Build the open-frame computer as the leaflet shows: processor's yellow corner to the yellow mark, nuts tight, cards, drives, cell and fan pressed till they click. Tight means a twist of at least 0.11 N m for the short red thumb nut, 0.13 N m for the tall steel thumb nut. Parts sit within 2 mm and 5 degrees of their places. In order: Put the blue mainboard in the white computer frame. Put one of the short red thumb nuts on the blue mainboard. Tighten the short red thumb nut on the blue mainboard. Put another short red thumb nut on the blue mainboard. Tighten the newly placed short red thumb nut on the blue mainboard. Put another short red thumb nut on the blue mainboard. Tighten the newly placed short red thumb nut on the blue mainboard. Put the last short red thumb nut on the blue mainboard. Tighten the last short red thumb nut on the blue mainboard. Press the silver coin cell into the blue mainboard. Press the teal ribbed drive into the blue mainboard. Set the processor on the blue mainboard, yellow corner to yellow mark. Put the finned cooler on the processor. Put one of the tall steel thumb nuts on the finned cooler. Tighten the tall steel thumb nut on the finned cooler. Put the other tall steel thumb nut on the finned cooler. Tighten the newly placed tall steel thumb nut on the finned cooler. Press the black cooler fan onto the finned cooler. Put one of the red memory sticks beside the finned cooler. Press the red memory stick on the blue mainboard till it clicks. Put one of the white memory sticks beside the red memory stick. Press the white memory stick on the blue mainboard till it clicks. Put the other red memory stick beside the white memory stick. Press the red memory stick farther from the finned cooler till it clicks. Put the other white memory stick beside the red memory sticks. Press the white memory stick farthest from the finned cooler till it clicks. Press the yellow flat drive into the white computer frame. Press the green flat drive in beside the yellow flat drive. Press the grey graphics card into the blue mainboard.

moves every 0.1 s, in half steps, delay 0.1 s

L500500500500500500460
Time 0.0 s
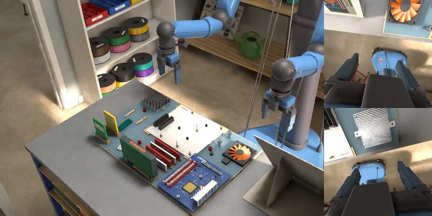C539 R486747604500600500434500575094e548705652 L584747519500600500434500575094e635712576

L497496505498500500460
L492492510492502498460
L481486522484504498500
L467478538474504496500
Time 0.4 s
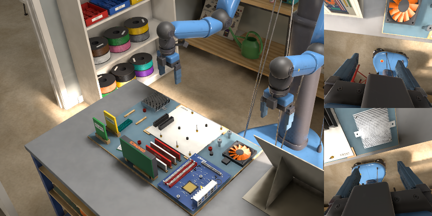C539 R486747604500600500434500575094e548705652 L582746521501600496435504576094e635712577

L458474548466504495500
L453472555464506494500
L450476557462508494465
L449482554461506493500
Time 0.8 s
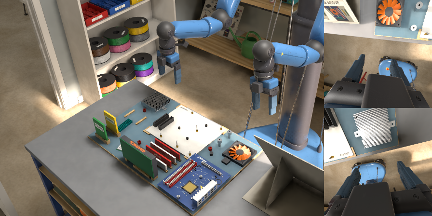C539 R486747604500600500434500575094e548705652 L573740532504595470438526575057e634714586

L451490553462506494500
L456494550466506495500
L467496540473504494500
L478496526482502496500
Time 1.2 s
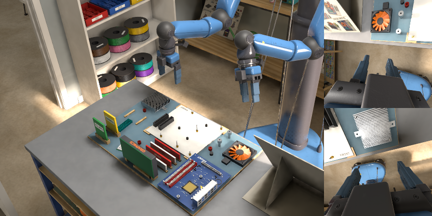C539 R486747604500600500434500575094e548705652 L563738543506583445443548567043e633714593

L487498513492502498500
hold
hold
hold
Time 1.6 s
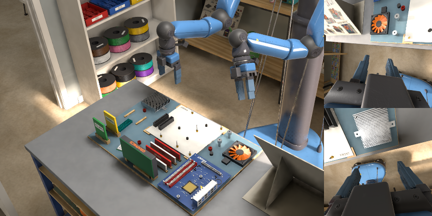C539 R486747604500600500434500575094e548705652 L560737546507580440445553564043e631714594

hold
hold
B502501500
B506502501
B510503501
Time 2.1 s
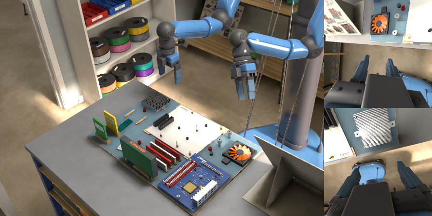C539 R486747604500600500434500575094e548705652 L560737545507580440445553564043e631714594

L498502498500500500500 B514504502
B518506502
B521507502
B524508503
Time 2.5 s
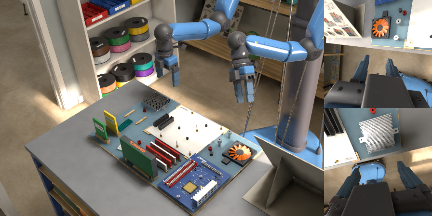C539 R483747598500600500434500575094e544705646 L558737540507580440444553564043e629714589

B526509504
B529510504
B531511504
B533511504
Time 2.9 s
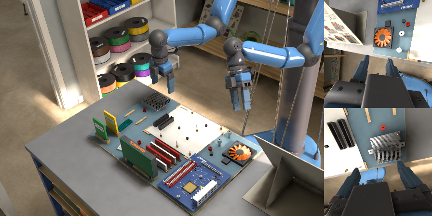C539 R478747586500600500433500574094e539705634 L553737529508580440444553563043e623714578

B534511504
B535512504
B536512504
B535512504
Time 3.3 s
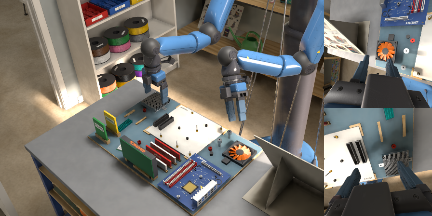C539 R471747570500600500432500573094e531705619 L546737514509580440443553563043e616714564

B535512504
B534512504
B533511504
B531510504
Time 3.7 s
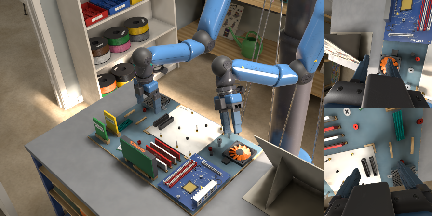C539 R464747553500600500431500573094e523705604 L540737498509580441442553562043e609714550

B529509504
R502498502 B526509503
B523508503
B520507503
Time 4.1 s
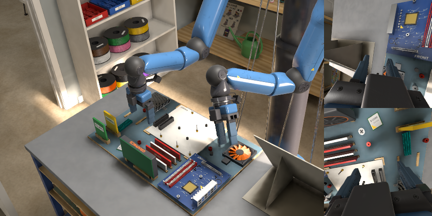C539 R458747539500600500430500572094e517705591 L535738485510580441441553561043e603714538

B517506502
B513504501
B509503501
B506502501
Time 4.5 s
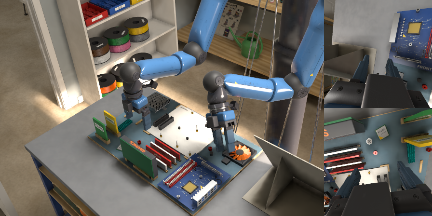C539 R455747531500600500430500571094e513705583 L532738477510580441441553561043e600714531

hold
hold
L498502498504500501500
L494508492510498502500
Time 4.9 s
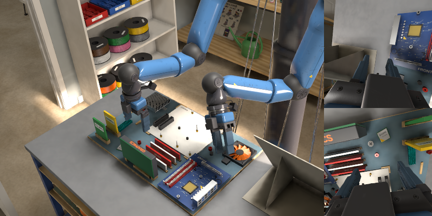C539 R454747530500600500430500571094e513705582 L531738476511580441441553561043e600714529

L483518484521496507500
L477526476529496509500
L472532471535494510500
L470536471539494511500
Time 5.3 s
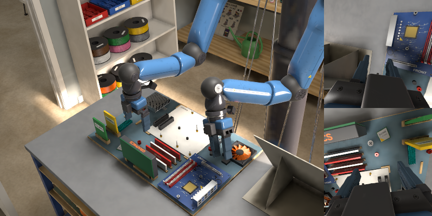C539 R454747530500600500430500571094e513705582 L528741473509588453438541566043e596712525

L470540471541494511500
L471542473539492511500
L473542473535492508500
L477538476531494507500
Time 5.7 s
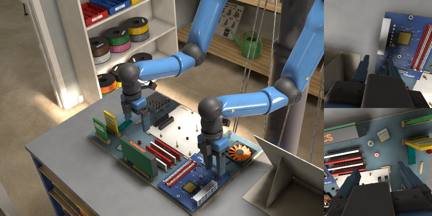C539 R454747530500600500430500571094e513705582 L522750467504598482432516571043e588708515

L483526484523496507500
L490514492513498505500
L495506497
L500500500
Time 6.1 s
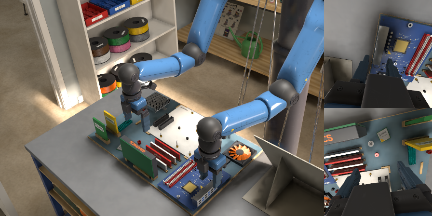C539 R454747530500600500430500571094e513705582 L517757463500600500429500570043e583703508

hold
hold
L498518498500502498500
L497536495
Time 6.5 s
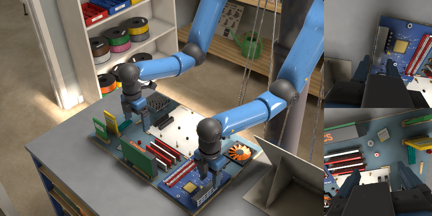C539 R454747530500600500430500571094e513705582 L517757463500600500429500570043e583703508

L497542495
L498536498
L500522500
hold
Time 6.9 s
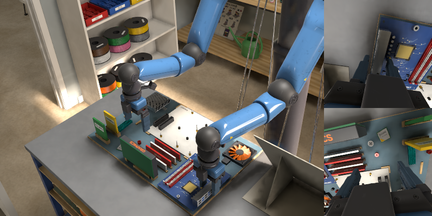C539 R454747530500600500430500571094e513705582 L517765462501600500429500571043e582702507

hold
L502498500500500500465
hold
L500500500
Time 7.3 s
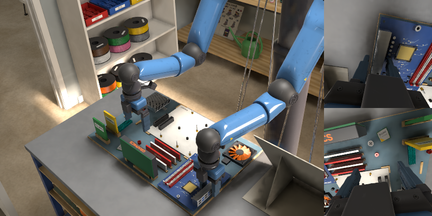C539 R454747530500600500430500571094e513705582 L517766462501600500429500571043e582703507

hold
hold
hold
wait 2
L502482502
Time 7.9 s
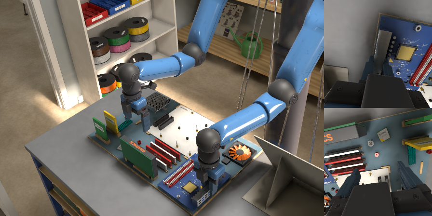C539 R454747530500600500430500571094e513705582 L517766462501600500429500571022e582702507

L504464509
L515456534
L531458564
L539468591
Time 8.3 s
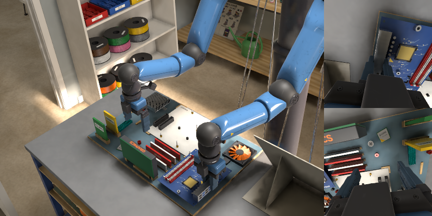C539 R454747530500600500430500571094e513705582 L518761465501600500429501571021e584705509

L540478607
L530486615
L515488618
L496490620
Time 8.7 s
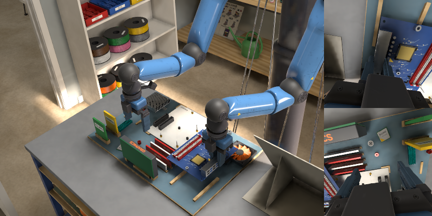C539 R454747530500600500430500571094e513705582 L526756487501600499429501571021e596712522

L480494618
L465498611
L459500601
L466504577
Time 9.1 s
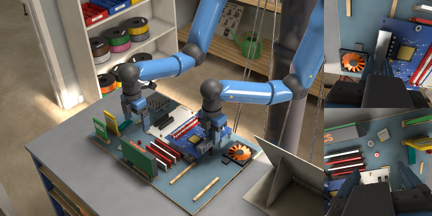C539 R454747530500600500430500571094e513705582 L524755509501600499429501571021e598713529

L477508546
L489506520
hold
hold
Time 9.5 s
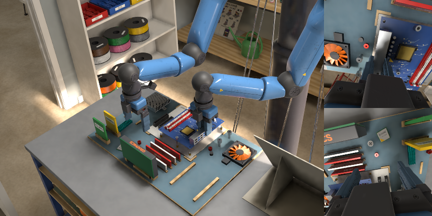C539 R454747530500600500430500571094e513705582 L518757524501600500429501571021e595713532

hold
L498500502
L495504503502500502500
L497508503
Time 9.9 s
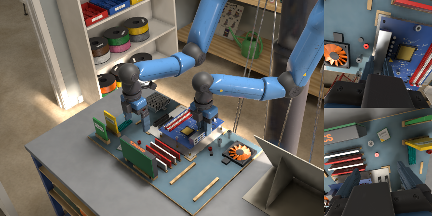C539 R454747530500600500430500571094e513705582 L518757523501600500429501571021e595713532

L500512502
L502510500
hold
hold
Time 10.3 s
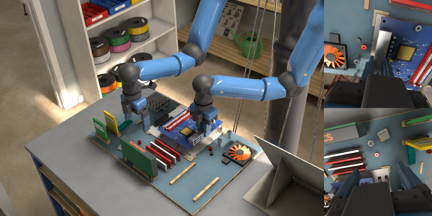C539 R454747530500600500430500571094e513705582 L517758524499600502430498571022e596713532

hold
L502496498
L502486498
L502486500
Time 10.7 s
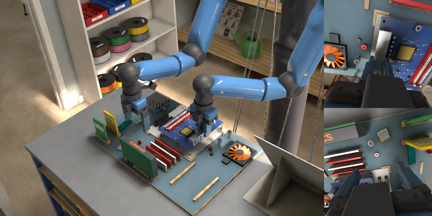C539 R454747530500600500430500571094e513705582 L517758524500600501429499571021e596713532

hold
hold
hold
L500498500
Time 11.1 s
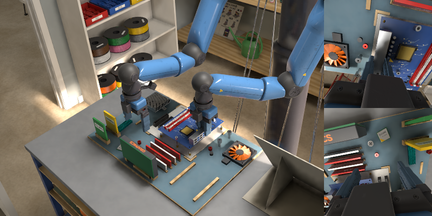C539 R454747530500600500430500571094e513705582 L518757524501600500429500571021e595713532

L498502500500498502500
L500508502
L502512502
L502508500502500500500
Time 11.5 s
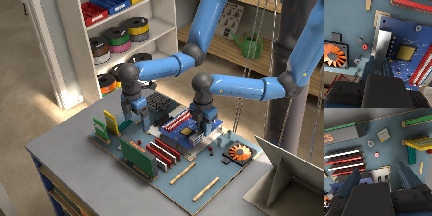C539 R454747530500600500430500571094e513705582 L517758524500600500429500570021e596713532

hold
L500502502
hold
hold
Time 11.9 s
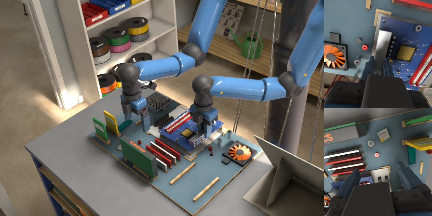C539 R454747530500600500430500571094e513705582 L518759524501600500429500570021e596713532

L500506502
L500516502
L500520502
L500518502
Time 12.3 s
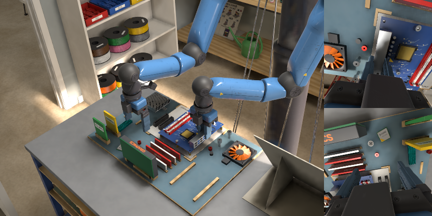C539 R454747530500600500430500571094e513705582 L518762524501600500429500570021e596713532

L500514502
hold
hold
R493500511500498500460 L502500502500498500516
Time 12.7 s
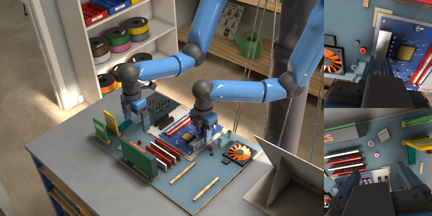C539 R454747530500600500430500571094e513705582 L518765524501600500429500571022e596713532

R480504524500496500460
R463510547500494500460
R449514564500492500500
R440520575500490500460 L500500500
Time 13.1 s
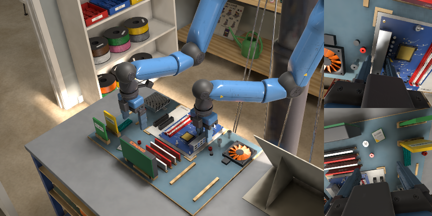C539 R450748535500600500428500569083e511705584 L518765524501600500429500570038e596713532

R437526578500490500460
R437534578500490502471
R438540574500490502500 L500496500
R444542569500490500500 L502484500
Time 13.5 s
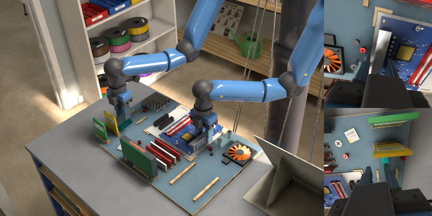C539 R436754552500600500423500563026e506705590 L517765524501600500429500570038e596713532

R449538562500490500500 L502468498
R463530545502494502500 L511448496
R477518528502496502500 L526438492
R491508512 L555458482
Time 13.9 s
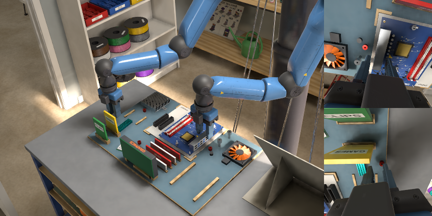C539 R425762566501600500419501558025e500702594 L518758524500600500429500570038e597713532

L582484471
L602500465
L609506463
L609510463
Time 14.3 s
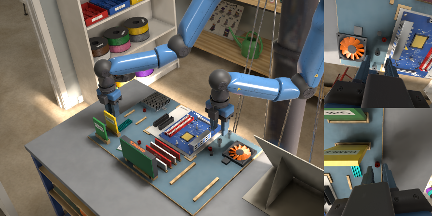C539 R424764567500600500418500557025e499702594 L535752518500600500429500570038e610716532

L608510465
L608510465498500500500
L609508463
L604508464500500500500
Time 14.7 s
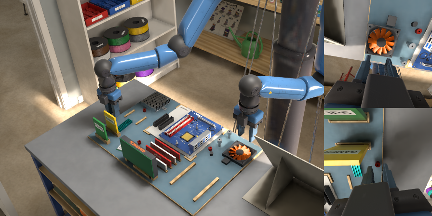C539 R424764567500600500418500557025e499702594 L558754510500600500429500570038e630716538

L595508468
L573508475
L545504483
L520502492
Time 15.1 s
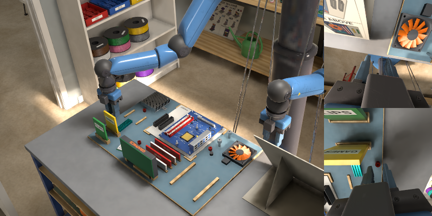C539 R424763567500600500418500557025e499702594 L578756503499600501429499570038e641714549

hold
hold
hold
R500512498
